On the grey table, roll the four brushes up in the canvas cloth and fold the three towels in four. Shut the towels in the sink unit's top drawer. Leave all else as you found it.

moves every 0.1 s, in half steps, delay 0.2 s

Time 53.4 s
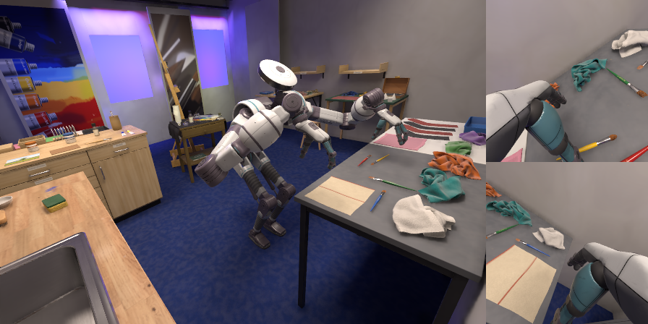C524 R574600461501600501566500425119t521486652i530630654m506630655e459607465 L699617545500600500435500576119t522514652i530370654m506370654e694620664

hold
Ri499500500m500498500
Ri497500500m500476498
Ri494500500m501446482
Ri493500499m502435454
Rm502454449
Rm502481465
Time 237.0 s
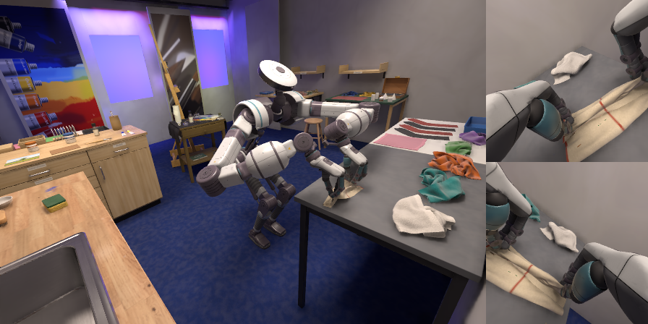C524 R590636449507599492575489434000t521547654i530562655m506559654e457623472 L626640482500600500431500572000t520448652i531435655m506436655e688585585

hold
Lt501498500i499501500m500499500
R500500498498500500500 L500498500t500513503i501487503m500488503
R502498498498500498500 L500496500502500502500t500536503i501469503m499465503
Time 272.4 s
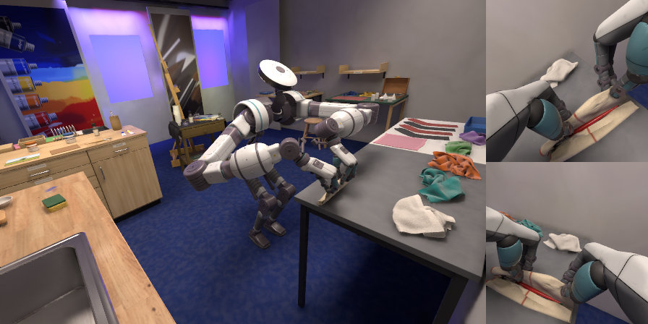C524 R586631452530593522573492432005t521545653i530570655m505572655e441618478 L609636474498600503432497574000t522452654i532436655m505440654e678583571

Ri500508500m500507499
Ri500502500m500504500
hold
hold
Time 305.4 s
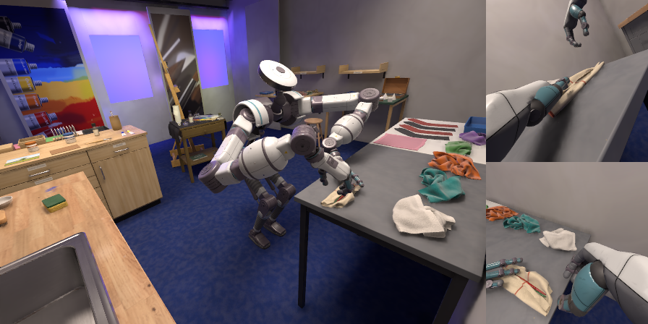C524 R582617433511590542579517442040t522528653i530588655m506588655e462616467 L619659492508591459483542589025t573372592i534342639m506311626e694571600

L478498478e488504471
L485498483e491502479
L491500491e493502485
Le496502494
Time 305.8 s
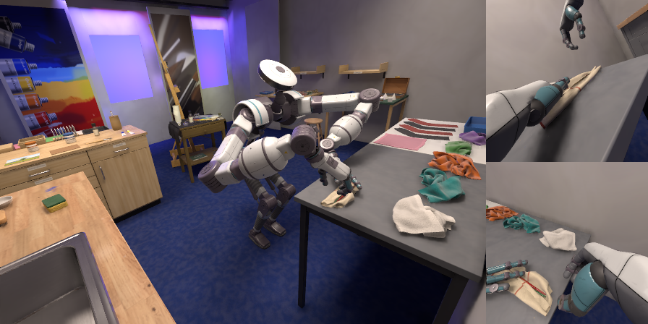C524 R582617433511590542579517442040t522528653i530588655m506588655e461615467 L615658487508591459483542589025t573372592i534342639m506311626e692570595

L498498498
hold
hold
R506502502498502500500 L500494502
R514504507 L500484504
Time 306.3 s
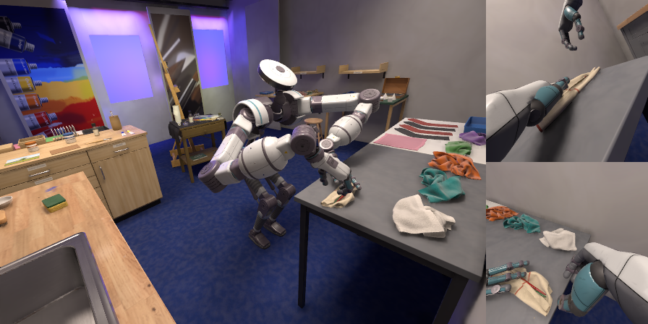C524 R582617433511590542579517442040t522528653i530588655m506588655e461615467 L614658486508591459483542589025t573372592i534342639m506311626e691570593

R525508516496504502500 L499472510e503476510
R535510521492506501500 L497466516e505472514
R544516525490508503500 L490474531e507478517
R548518530488508503500 L480488549e505494514
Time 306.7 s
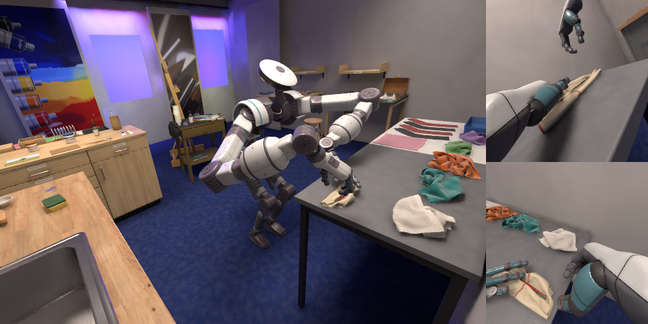C524 R586619435512591539578516439040t522528653i530588655m506588655e464617467 L614654488508591459483542589025t573372592i534342639m506311626e692567595

R552524534488508503500 L476500556e503506510
R550524534488508503500 L474502556e503512508
R548530534490508503500 L470504556e504512504
R546532531492506503500 L468506556e500512498
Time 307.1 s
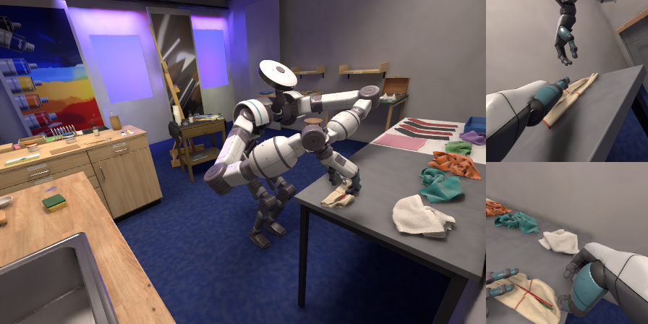C524 R595622440512594532574513434040t522528653i530588655m506588655e468619466 L610651496508591459483542589025t573372592i534342639m506311626e692566597

R544534531494504504500 L468506554e500514496
R542536531494504504500 L470506552e498514494
R536534529 L477506538e500510494
R528526522496502502500
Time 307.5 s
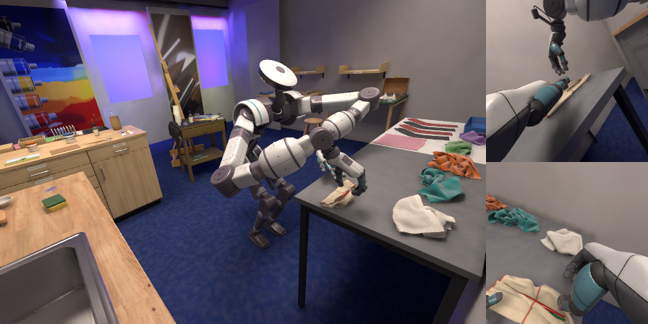C524 R604629446510596525571511430040t522528653i530588655m506588655e476622465 L604652508508591458483542589025t573372592i534342639m506311626e693569598

R517518513 L496502504
hold
L500500500
hold
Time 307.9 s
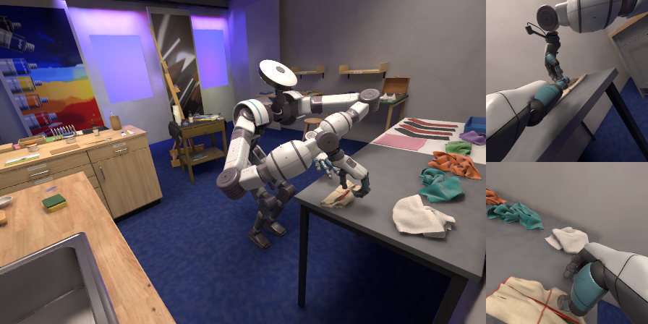C524 R610634451509597522569510429040t522528653i530588655m506588655e481626465 L601653513508591459483542589025t573372592i534342639m506311626e693571597

Li501495496
Li502497497
Li502496497
Li501495496
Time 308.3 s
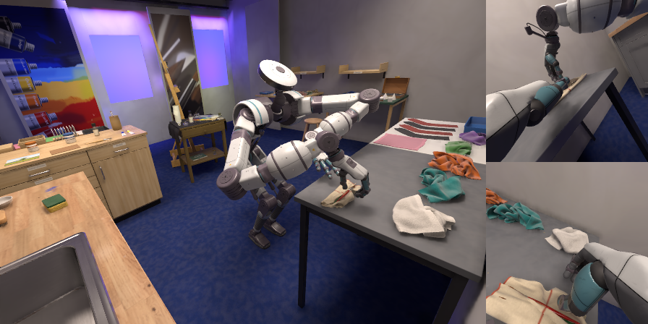C524 R610634451509597522569510429040t522528653i530588655m506588655e481626465 L601653513508591459483542589026t573372592i534341638m506311626e693571597

Li501495495
hold
Li501495496
Li501493493
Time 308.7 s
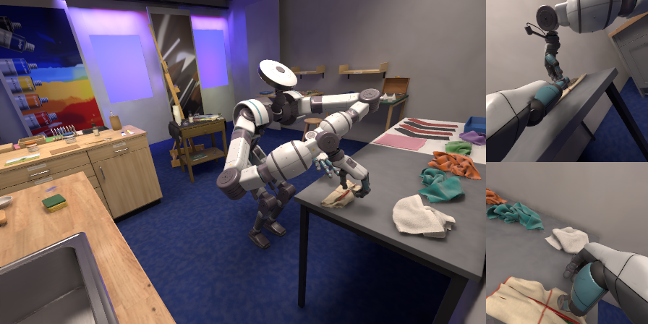C524 R610634451509597522569510429040t522528653i530588655m506588655e481626465 L601653513508591459483542589029t573372592i536335632m506311626e693571597

Li500495495
Li500497497
Li500497497
hold
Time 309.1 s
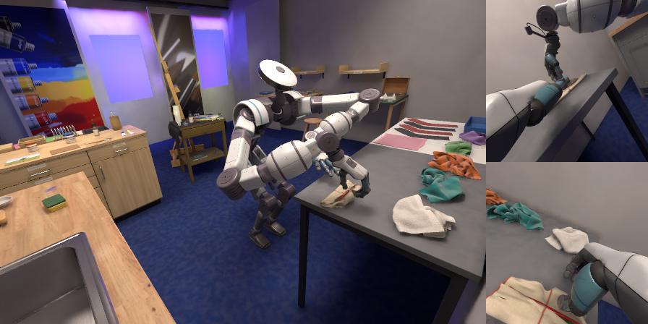C524 R610635451509597522569510429040t522528653i530588655m506588655e481626465 L601653513508591459483542589031t573372592i537330628m506311626e693571597

Li500497497
hold
R500506500498500502500 Li501497497
R502514502498500504500 Li501497497
R506526502496500506500 Li500497497
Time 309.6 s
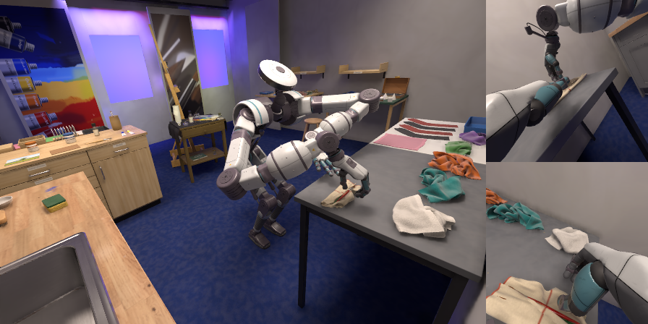C524 R610634451509597522569510429040t522528653i530588655m506588655e481626465 L601653513508591459483542589033t573372592i537326624m506311626e693571597

R508536503495500510500 Li500497497
R510540505495500512500 Li500497497
R510536505495500510500 Li500498497
R508528505495500508500 Li500498497
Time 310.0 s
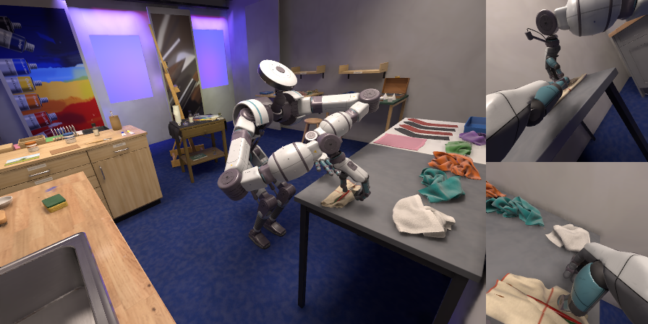C524 R611639451505598520569511428040t522528653i530588655m506588655e483627466 L601653513508591459483542589035t573372592i537323620m506311626e693571597

R502520502 Li500501500
R502510502498500502500 Li500502502
hold
hold
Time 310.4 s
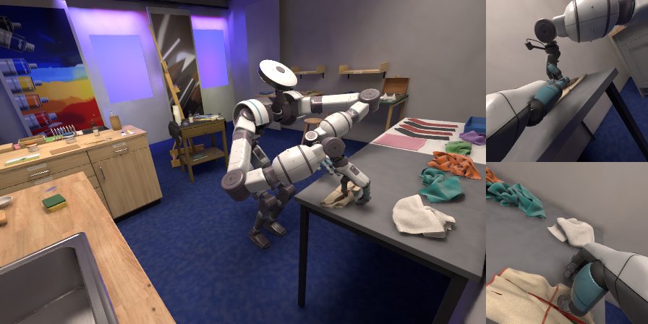C524 R612645452499599517568513428040t522528653i530588655m506588655e485628466 L601653513508591459483542589036t573372592i538321617m506311626e693571597

hold
R498500502t500504500i500496500m500496500
Rt500505500i500494500m500495500
R496502504i500494500m500495500
R496502504t500504500i500494500m500495500
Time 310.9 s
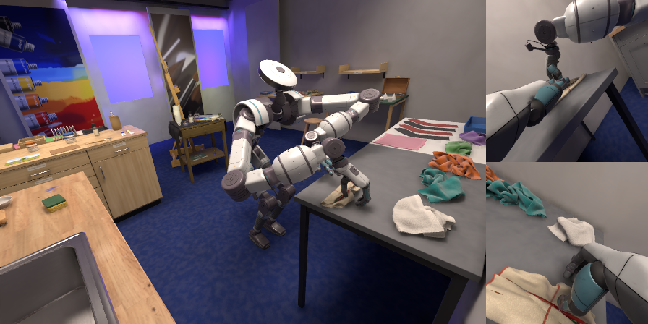C524 R612646452499599517568513428036t522529653i530586655m506586655e485629466 L601653513508591459483542589035t573372592i537323619m506311626e693571597

R496502504i500494500m500495500
R498500504t500503500i500494500m500495500
R498500504t500503500i500494500m500495500
R498500504t500504500i500494500m500495500
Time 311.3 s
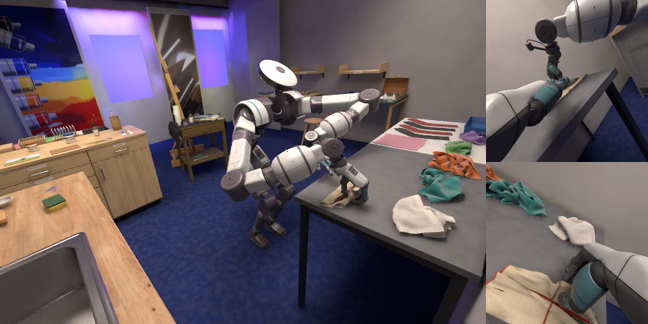C524 R611646453499599517568513428024t522534653i530578655m506580655e484629466 L601653513508591459483542589035t573372592i537323619m506311626e693571597

R496498504i500494500m500495500
R496498504t499504501i500494500m500495500
R496498504t499504501i500493500m500494500
R498498504t500505500i500493500m500494500
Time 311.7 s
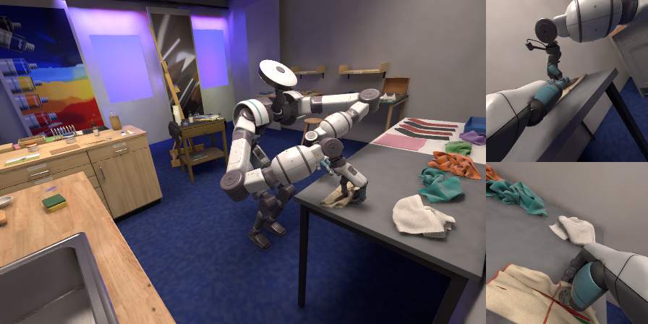C524 R611646453499599517568513428013t522538653i530570655m506573655e484629466 L601653513508591459483542589035t573372592i537323619m506311626e693571597

R498496504t500507500i500493499m500494500
R498496502t500507500m500494500
R498496502t500506499m500494499
Rt500508499
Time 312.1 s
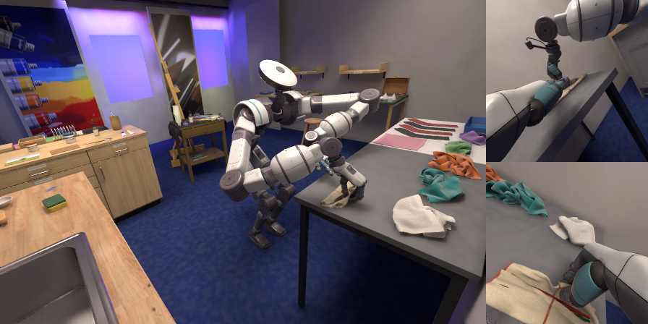C524 R610646454499599517568513428001t521543654i530563655m506567655e484629466 L601653513508591459483542589035t573372592i537323619m506311626e693571597

R500498502t500505499i500497499m500499500
Rt501510497i499493497m500499499
Rt502516495i499488496m501496498
Rt502520493i499485494m501494497
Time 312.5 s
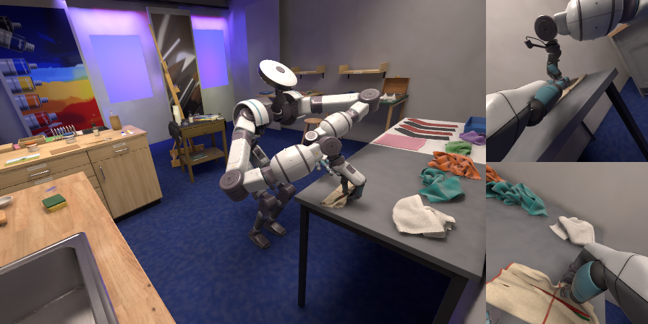C524 R610645455499599517568513428000t521546654i530564655m506561654e483628466 L601653513508591459483542589035t573372592i537323619m506311626e693571597

hold
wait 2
R498498500
R496494502
R494490506500500498500
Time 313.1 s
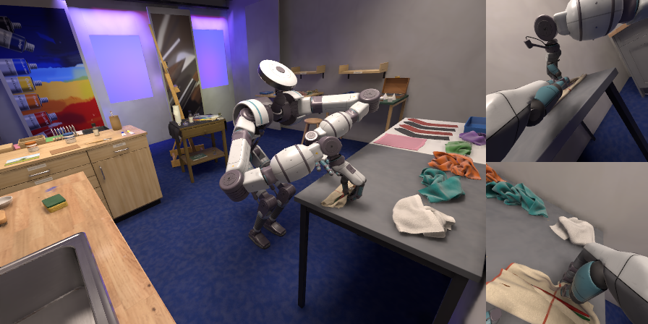C524 R610645455499599517568513428000t521547654i531564655m506561654e483628466 L601653513508591459483542589035t573372592i537323619m506311626e693571597

R493488508500500494500
R491486511500500494500
R489484513500502494500
R487486515500502494500e474492502
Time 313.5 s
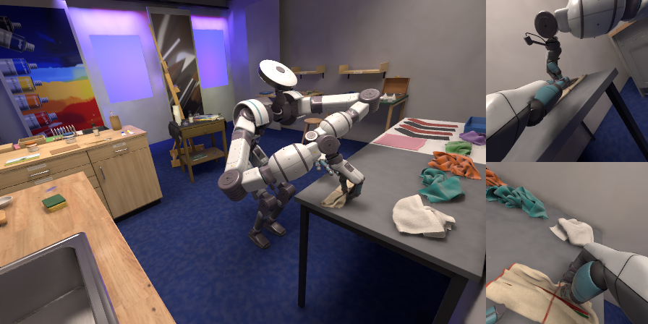C524 R609643456502599517568511428000t521547654i531564655m506561654e482628466 L601653513508591459483542589035t573372592i537323619m506311626e693571597

R485488515503500492500
R485488515503500492500
R485488515502500494500
R485490513502500494500
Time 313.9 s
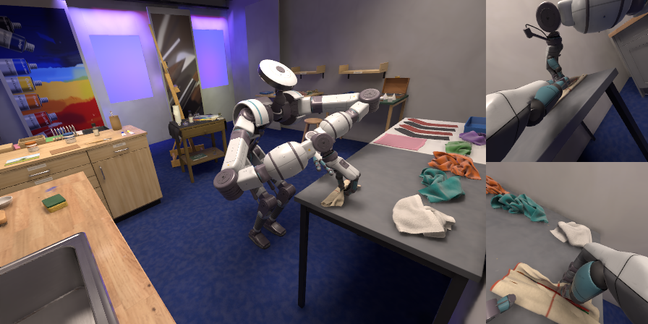C524 R606640459507598518569508428000t521547654i531564655m506561654e475627467 L601653513508591459483542589035t573372592i537323619m506311626e693571597

R489494513
R491496509500500496500
R494498506
hold
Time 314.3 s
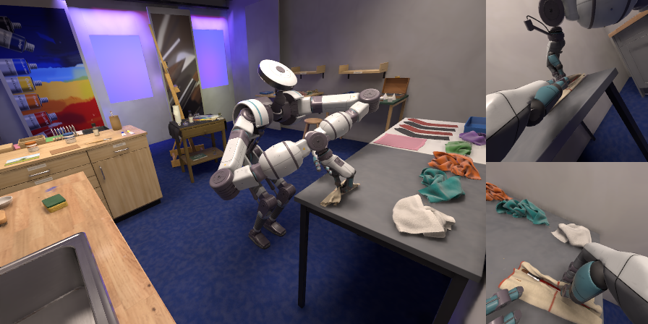C524 R604638462511598518569506428000t521547654i531563655m506561654e472627468 L601653513508591459483542589035t573372592i537323619m506311626e693571597

R500500502
hold
hold
hold
